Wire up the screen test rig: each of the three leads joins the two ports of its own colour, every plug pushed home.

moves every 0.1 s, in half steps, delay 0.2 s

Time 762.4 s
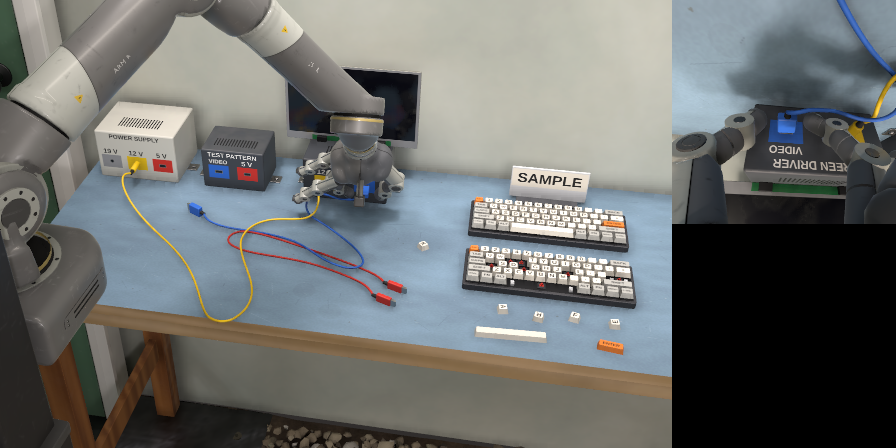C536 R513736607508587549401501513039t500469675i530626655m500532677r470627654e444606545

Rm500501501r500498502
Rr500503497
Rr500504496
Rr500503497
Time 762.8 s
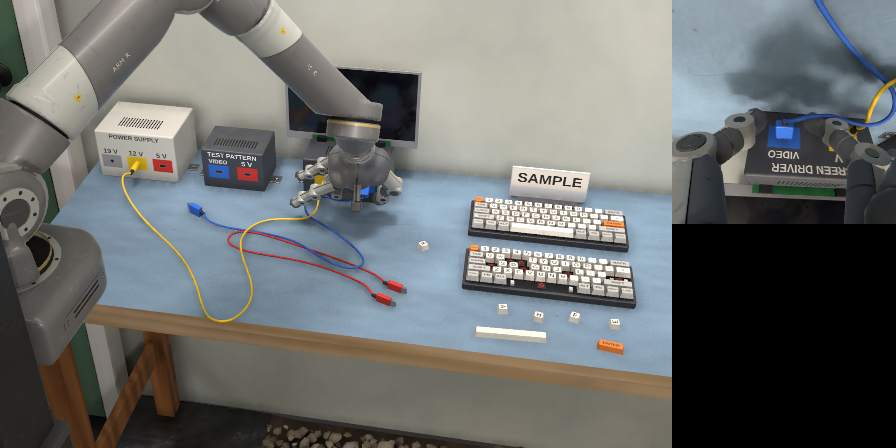C536 R512736604508587548401501514040t500469676i530626655m500532678r470623658e444605544

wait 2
Rt500516501m500489501
Rt500517500m500490501
Rt500516500m500489500
Rm500489499
Rt500505500
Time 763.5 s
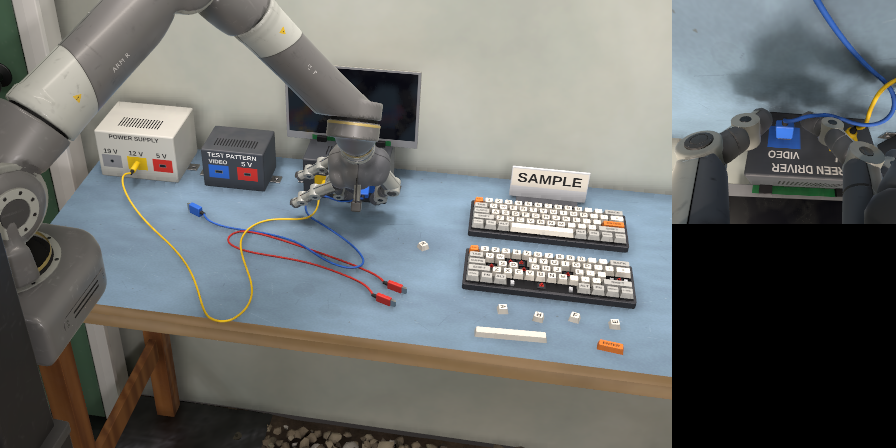C536 R512736604508587548401501514024t500479676i530626655m500526679r470624657e444605544

Rt500506499m500493499
Rt500507499m500490498
Rt500508498m500488497
Rm500486496
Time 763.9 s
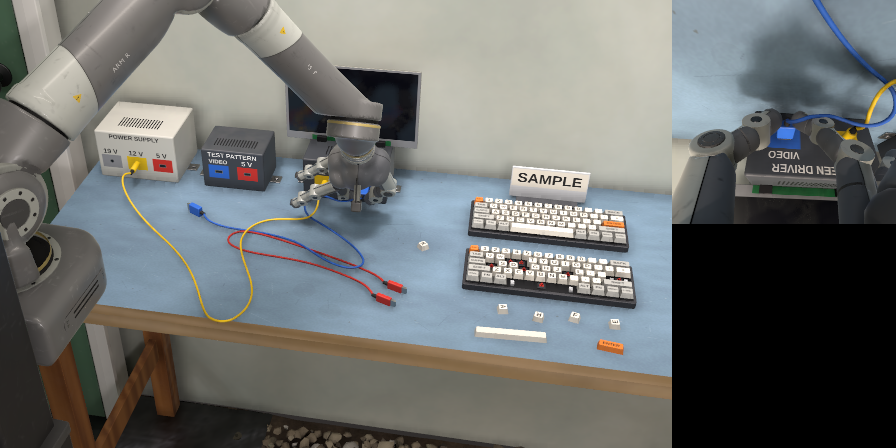C536 R512736604508587548401501514009t500486676i530626655m500518679r470624657e444605544

Rt500506497m500485495
Rt500503497m500487495
Rt500502496m500488494
Rt500504497m500491495
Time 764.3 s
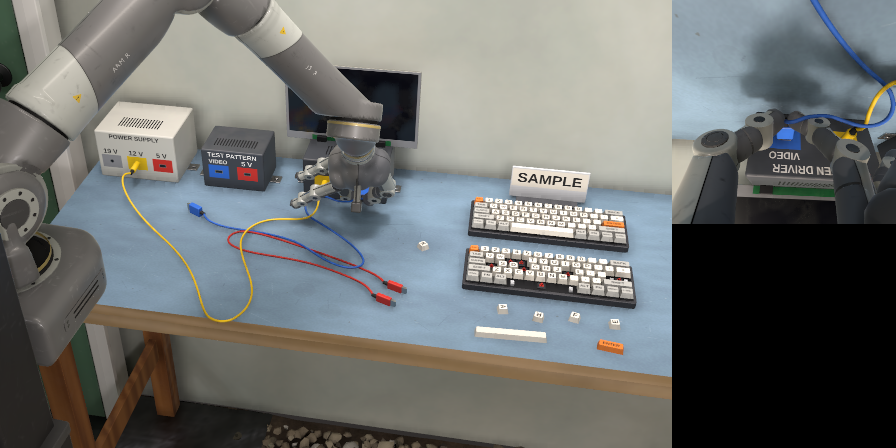C536 R512737604508587548401501514001t500489676i530626655m500513679r470624657e444605544

Rt500508496m500482492
Rt500513495m500482492
Rt500517493m500482491
Rt500520491
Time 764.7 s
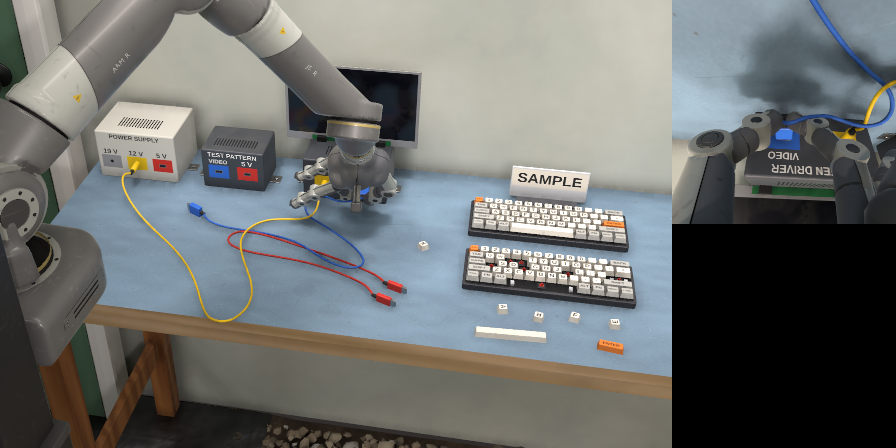C536 R512737604508587548401501514002t500487675i530626655m500512677r470624657e444605544

Rt500522490
Rt500523490
hold
hold
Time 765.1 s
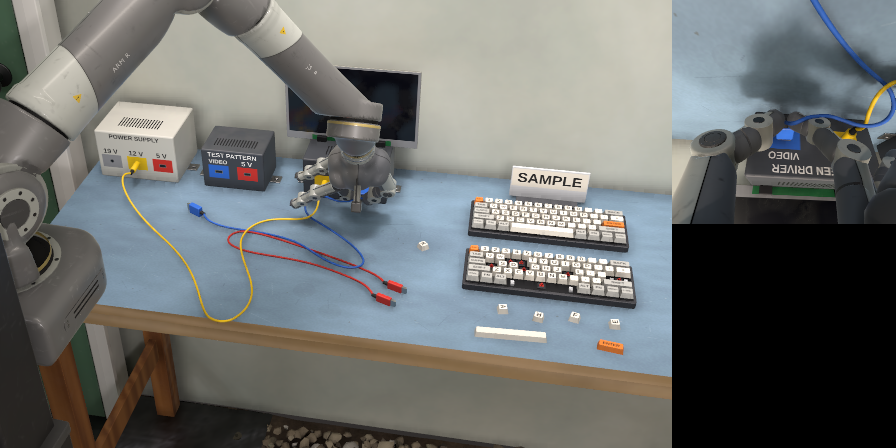C536 R512737604508587548401501514001t500490675i530626655m500514677r470624657e444605544

hold
hold
R498500508
R498500513
R499500517500500500500
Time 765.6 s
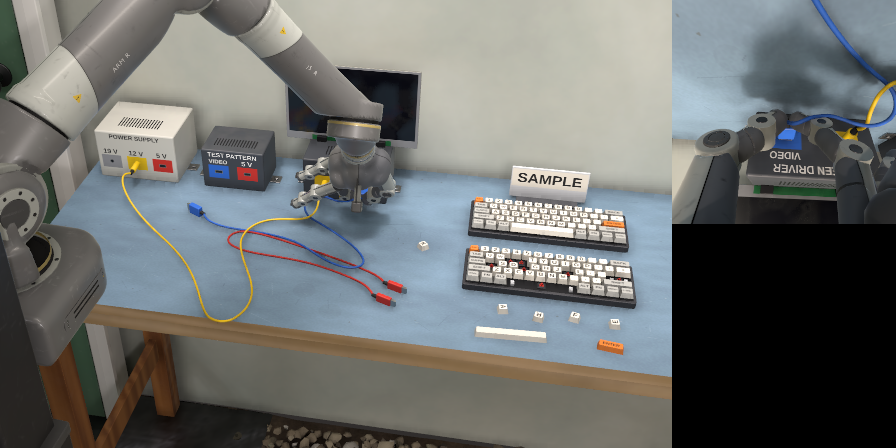C536 R513736604508587548401501515000t500492675i530626655m500516677r470625657e444605544

R501500521
R500498523t500499498
R498498527t500498497
R500498531t500498496
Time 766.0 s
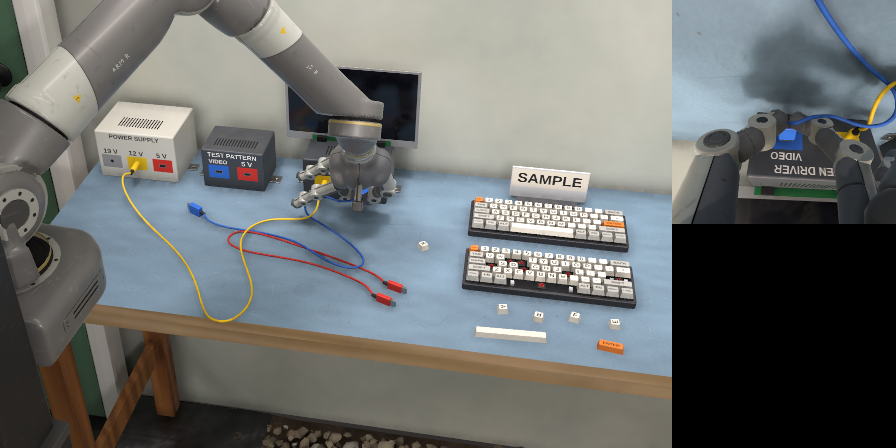C536 R513737604508588547401501515000t500492675i530626655m500516677r470625657e444605545

R502500527t500503495
Rt500507495
R509498523t500512497
R509498523
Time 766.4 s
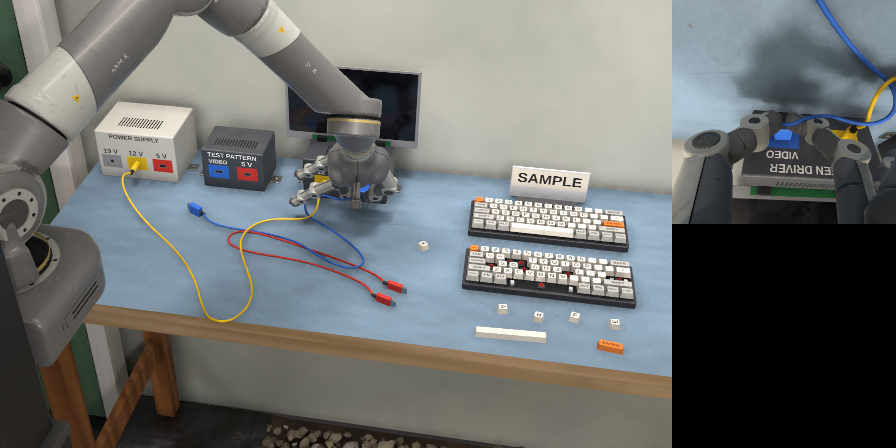C536 R512737606507588547401501514001t500486673i530626655m500511675r470625657e443606546

hold
hold
R503498517
R503498508
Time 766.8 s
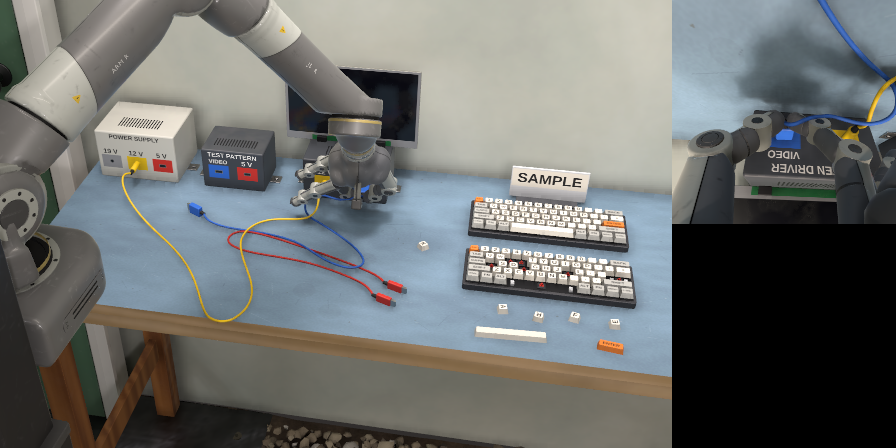C536 R512737605507588547401501514001t500489674i530626655m500513676r470625657e443606546

R500500500
R500500496
R500500496
hold
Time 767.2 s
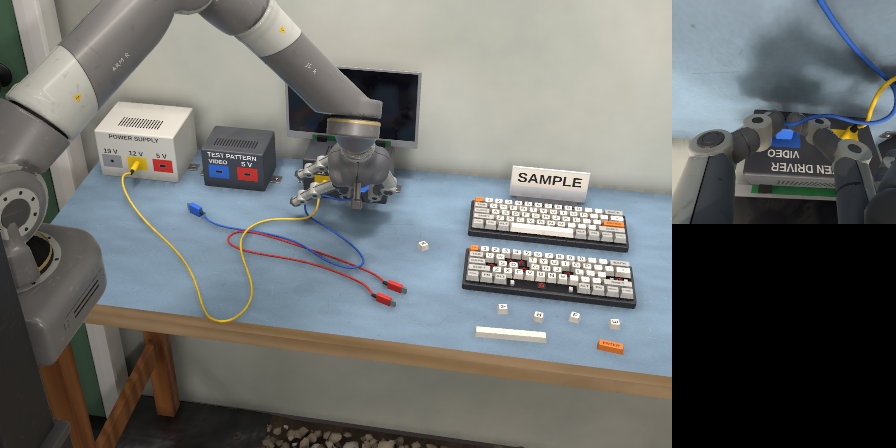C536 R512736605508587548401501514001t500488674i530626655m500513676r470625657e443605545

Rt500512496
hold
Rt500495500m500506499
Rt500486499m500508498
Rt500487497m500508498
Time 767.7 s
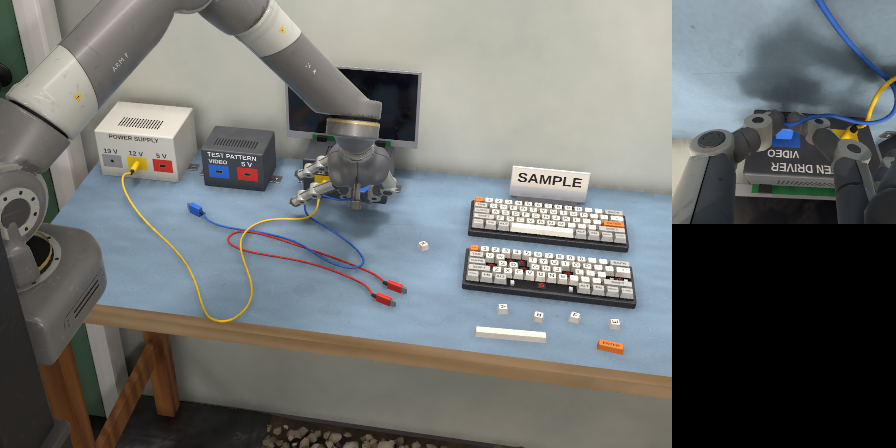C536 R512736605508587548401501515001t500489675i530626655m500513677r470625657e443605545

Rt500488499m500510499
Rt500498501m500514502
Rt500502503m500510503
hold
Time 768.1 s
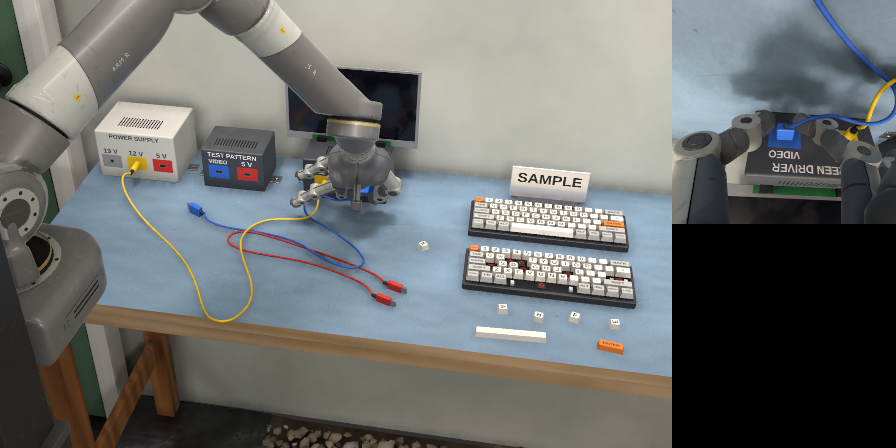C536 R512736604508587548401501515020t500477673i530626655m500521675r470625657e443605545

hold
hold
hold
R500482500
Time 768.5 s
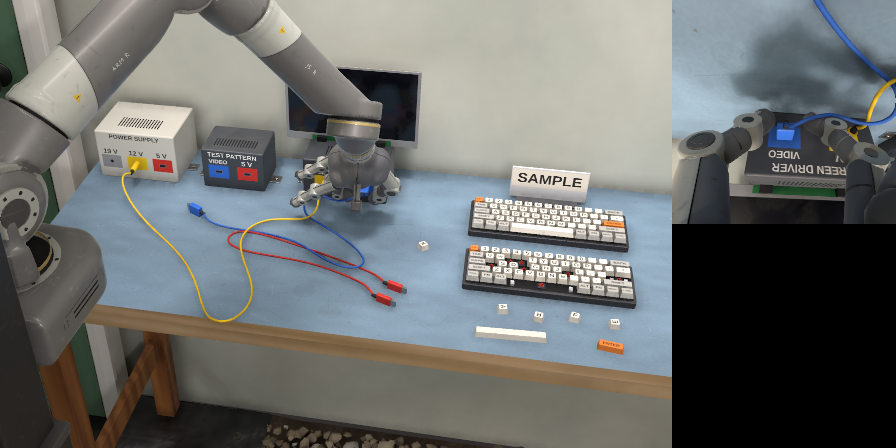C536 R512736604508587548401501515029t500479676i530626655m500531678r470625657e443605545

R497460499
R489446493
R479444485
R473448484
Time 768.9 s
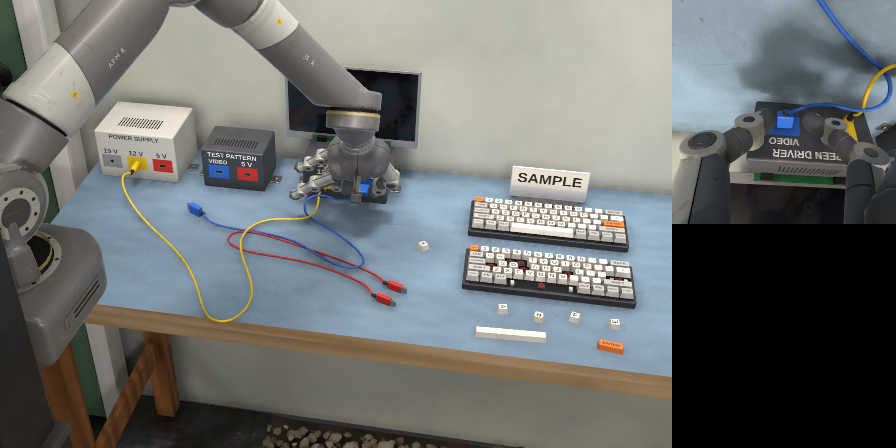C536 R512731604508587548401501515028t500479676i530626655m500531678r470625657e442602544

R473458484
R485478488
R495494496
hold
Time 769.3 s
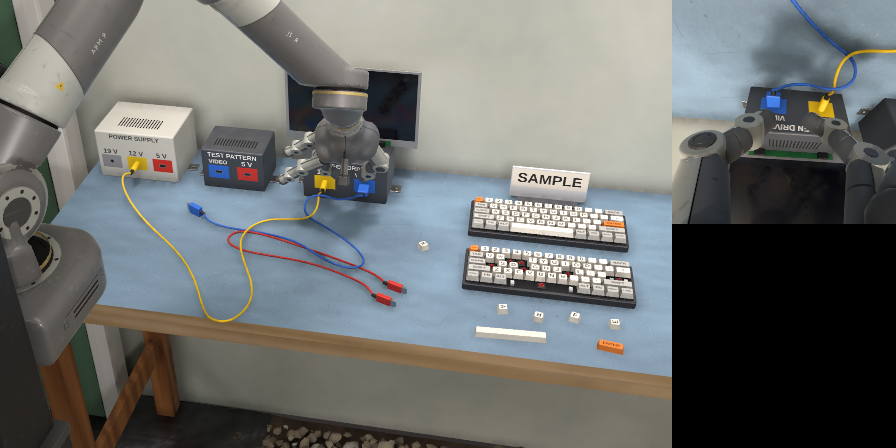C536 R507720601509587548401502515028t500479676i530626655m500531678r470625657e435592540

hold
Rt500498500i500495505r500498502
Rr500490509
Rr500483514
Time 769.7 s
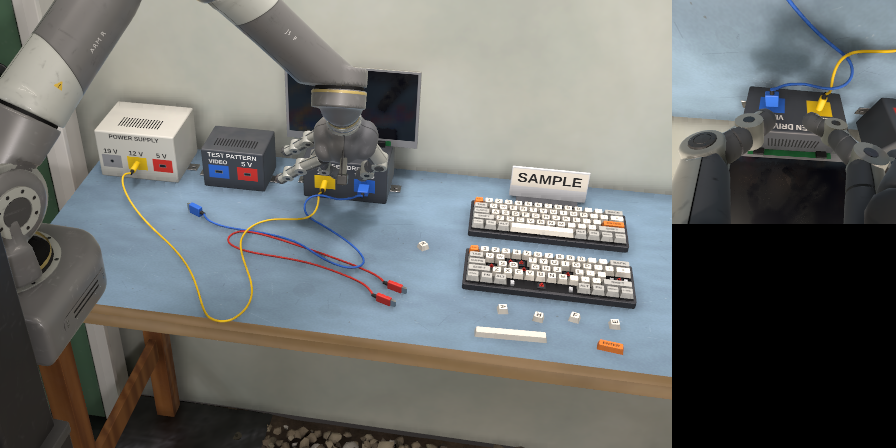C536 R506720601508587548401501515028t500479676i530626655m500531678r470625657e435591540

Rr500486511
Rr500481512
Rr500481511
Rr500480510
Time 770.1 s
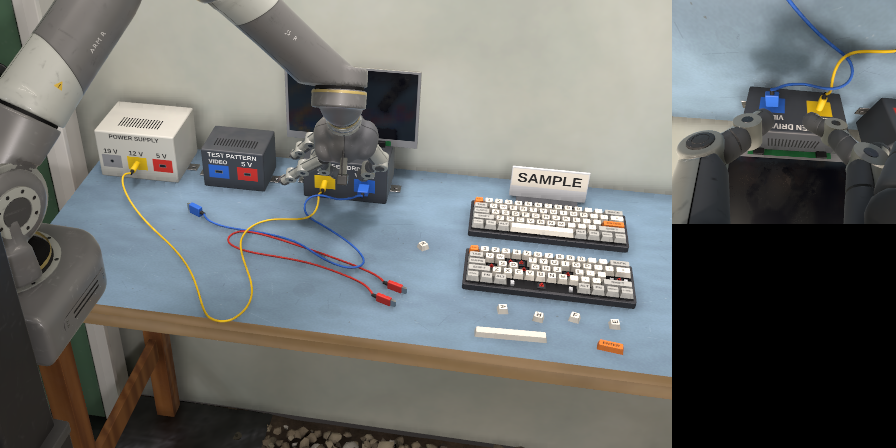C536 R506720601508587548401501515030t500477676i530621660m500531678r470610669e435591540

Rr500480509
Rr500479508
Rr500479506
Rr500479505
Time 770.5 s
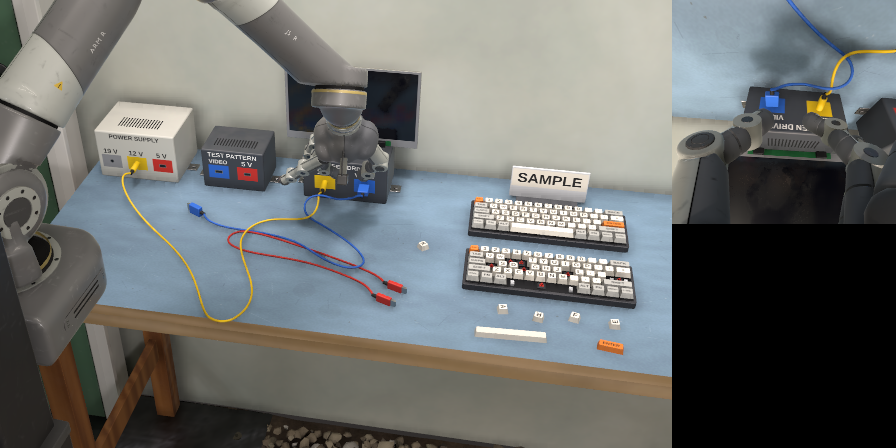C536 R506720601508587548401501515030t500477676i530621660m500531678r470585682e435591540

Rr500478504
R496500500498498501500r500478503
R475502501494490501500r500478501
R449506506491482501500r500478500
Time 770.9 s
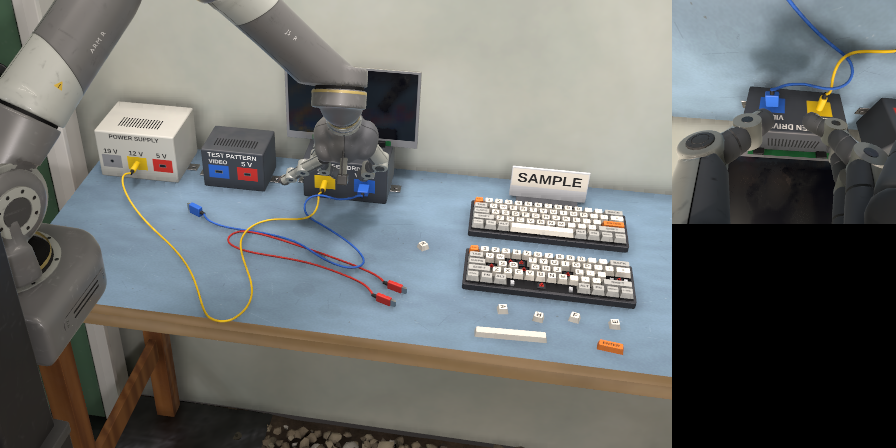C536 R506720600508587548401501514030t500477676i530621660m500531678r470559688e435591540

R430508508488474500500r500480499
R418508508484470501500r500484498
R415510511484470501500r500488498
R414510509483468499500r500492498
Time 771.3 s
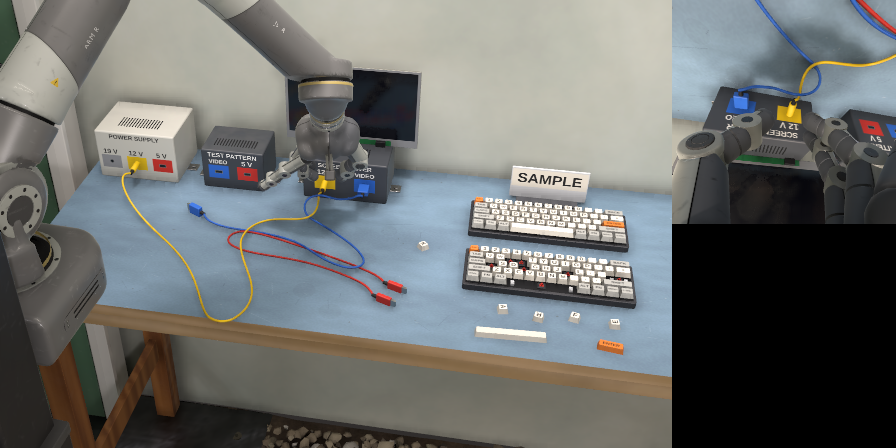C536 R494722602500591542400501498030t500477676i530621660m500531678r470533689e431590542

R414510509483468499500r500493497
R415508511485470498500r500494497
R414510509483468496500r500494497
R412510510482468494500r500494497
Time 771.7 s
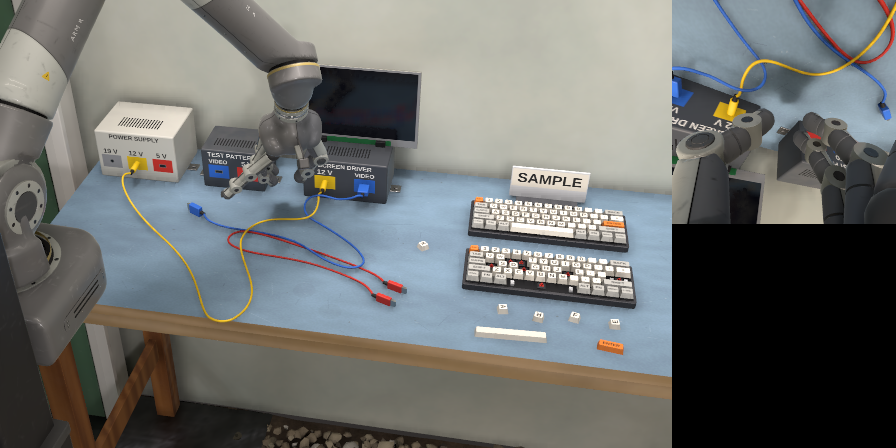C536 R475724604493595529403501474030t500477676i530621660m500531678r470522685e420589546

R412510510484468493500r500494497
R414510509486470492500r500494497
R414510509486470492500r500495496
R412510510486468492500r500495496e443502510
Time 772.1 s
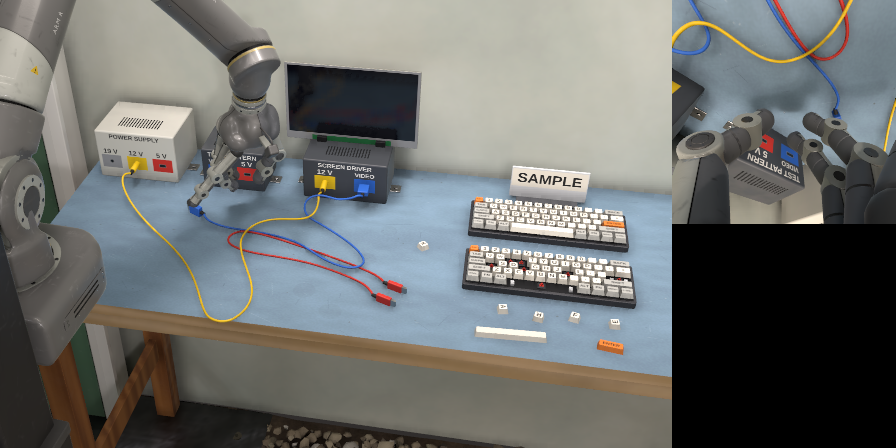C536 R455726605492598516413501451030t500477676i530621660m500531678r470515682e407588550

R414510509488470491500r500495496
R423508508488472491500r500496497
R436508507490476492500
R454506505494484494500
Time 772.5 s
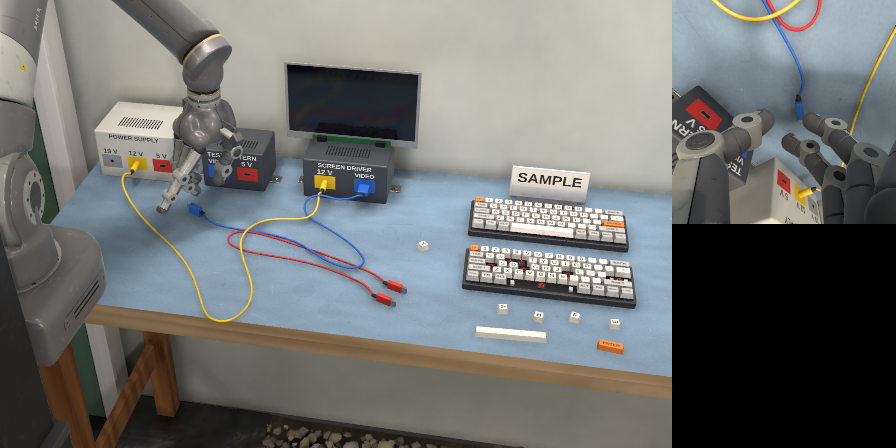C536 R436728607496600504427500432030t500477676i530621660m500531678r470508677e394588553

R475502501496492498500
hold
hold
hold
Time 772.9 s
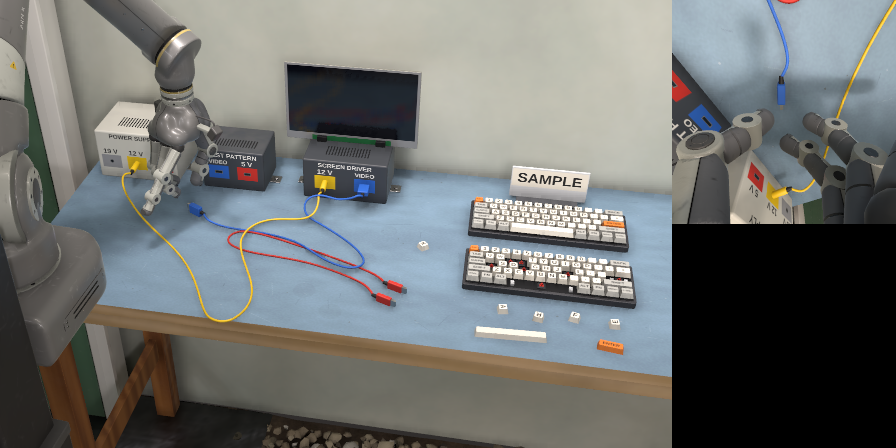C536 R427729608500600500434500425030t500477676i530621660m500531678r470507676e385589554

R509510488491500508500
R516520476483500515500
R516530481485500514500
R507532489494500509500
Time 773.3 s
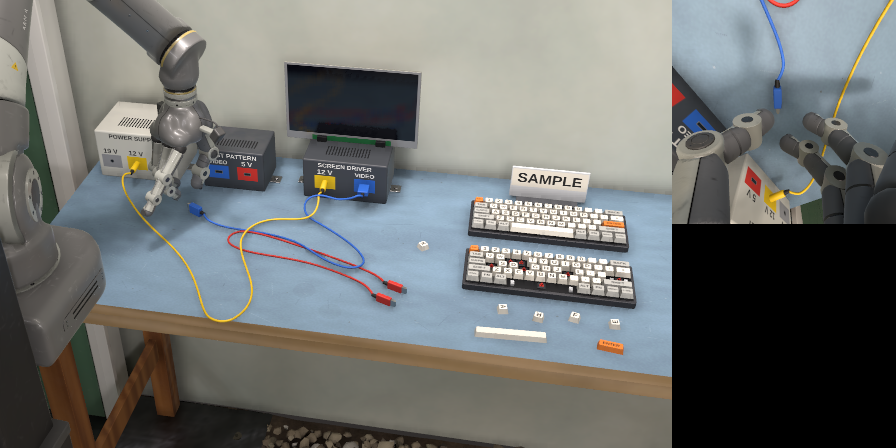C536 R428731606496600495434494425030t500477676i530621660m500531678r470506676e386591555

R500526496498500504500
R501516497
R502508499
hold
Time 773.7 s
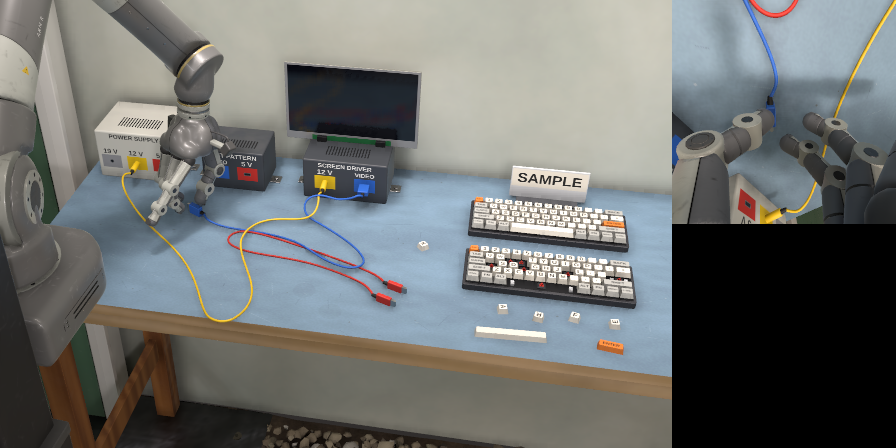C536 R430737603490599490435486425030t500477676i530621660m500531678r470506676e392596559

R500500500
Rt500500501
hold
R506504506502500499500t500499501
R511506514502500496500
